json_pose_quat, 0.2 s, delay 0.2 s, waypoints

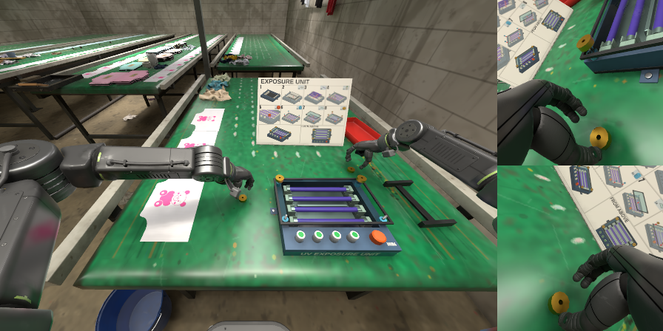R 625 -416 48, 0 0 -100, 87 49 0, 40, tips 13 13 104, 20 65 106, 5 66 106, -9 34 56, -18 33 50. L 483 19 47, 0 0 -100, -76 65 0, 40, tips 13 -13 105, 20 -66 105, 5 -66 105, -8 -33 56, -18 -33 51. Base. Head 0 42. Camera 138 -1 473, 74 0 -67, 0 -100 0
{"right": {"position": [0.625, -0.416, 0.048], "rotation": [0.002, 0.504, 0.864, -0.001], "gripper": 0.040, "thumb": [0.013, 0.013, 0.104], "index": [0.020, 0.065, 0.106], "middle": [0.005, 0.066, 0.106], "ring": [-0.009, 0.034, 0.056], "little": [-0.018, 0.033, 0.050]}, "left": {"position": [0.483, 0.019, 0.047], "rotation": [0.002, 0.421, -0.907, 0.000], "gripper": 0.040, "thumb": [0.013, -0.013, 0.105], "index": [0.020, -0.066, 0.105], "middle": [0.005, -0.066, 0.105], "ring": [-0.008, -0.033, 0.056], "little": [-0.018, -0.033, 0.051]}, "base": [0.000, 0.000, 0.000], "head": [0.001, 0.732]}

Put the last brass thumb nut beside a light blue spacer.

{"right": {"position": [0.625, -0.415, 0.022], "rotation": [-0.001, 0.501, 0.865, -0.001], "index": [0.020, 0.066, 0.106], "little": [-0.018, 0.033, 0.049]}, "left": {"position": [0.483, 0.019, 0.022], "thumb": [0.013, -0.014, 0.104]}, "base": [0.000, -0.001, 0.000], "head": [-0.002, 0.732]}
